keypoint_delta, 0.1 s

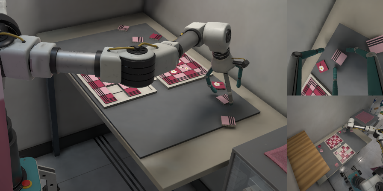R 368 880 1275, 31 93 20, -78 37 -50, 88, tips 0 -51 199, 43 25 199, -43 25 199. Base. Camera 922, 3 58 81, 100 -6 0

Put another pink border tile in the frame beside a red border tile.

R500508501493502495505496503t500506500i495497500m505497500 B500500500
